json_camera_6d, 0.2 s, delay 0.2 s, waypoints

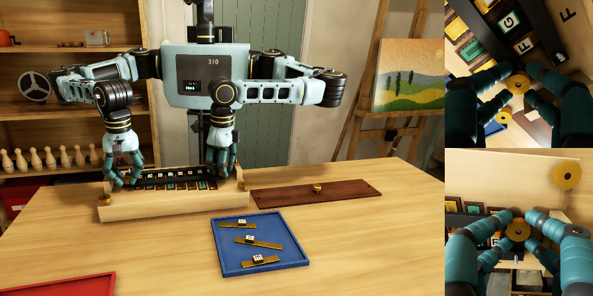R -255 77 715, -1 92 40, -96 10 -25, 13, tips 18 -15 131, 19 15 131, -19 15 131, -19 -15 131. L -3 60 761, -1 92 40, 40 -36 84, 14, tips 18 15 131, 19 -15 131, -19 -15 131, -19 14 131. Base. Camera 442, 1 -92 -40
{"right": {"position": [-0.255, 0.077, 0.715], "rotation": [0.264, 0.391, -0.882, -0.964, 0.097, -0.246], "gripper": 0.013, "thumb": [0.018, -0.015, 0.131], "index": [0.019, 0.015, 0.131], "middle": [-0.019, 0.015, 0.131], "ring": [-0.019, -0.015, 0.131]}, "left": {"position": [-0.003, 0.060, 0.761], "rotation": [-0.917, -0.170, 0.362, 0.399, -0.364, 0.842], "gripper": 0.014, "thumb": [0.018, 0.015, 0.131], "index": [0.019, -0.015, 0.131], "middle": [-0.019, -0.015, 0.131], "ring": [-0.019, 0.014, 0.131]}, "base": [0.000, 0.000, 0.000]}

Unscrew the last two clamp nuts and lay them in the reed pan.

{"right": {"position": [-0.254, 0.078, 0.716], "rotation": [0.008, 0.403, -0.915, -1.000, -0.006, -0.011], "gripper": 0.013, "thumb": [0.018, -0.015, 0.131], "index": [0.019, 0.015, 0.130], "middle": [-0.019, 0.015, 0.131], "ring": [-0.019, -0.014, 0.131]}, "left": {"position": [-0.003, 0.061, 0.761], "rotation": [-0.782, -0.259, 0.567, 0.623, -0.309, 0.719], "gripper": 0.013, "thumb": [0.018, 0.015, 0.131], "index": [0.019, -0.014, 0.132], "middle": [-0.019, -0.015, 0.131], "ring": [-0.019, 0.014, 0.131]}, "base": [0.000, 0.000, 0.000]}
